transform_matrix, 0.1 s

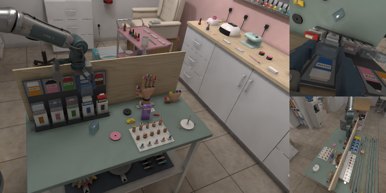R 580 -227 216, 2 3 -100, -78 62 0, 58. Base. Camera -51 -821 878, 73 28 -63, 44 -89 12
matrix: -0.623 -0.782 0.022 0.580 -0.781 0.624 0.032 -0.227 -0.039 0.003 -0.999 0.216; gripper: 0.058
base: 0.000 0.000 0.000

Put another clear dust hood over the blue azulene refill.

matrix: -0.623 -0.782 0.023 0.580 -0.782 0.623 0.031 -0.226 -0.038 0.001 -0.999 0.213; gripper: 0.054
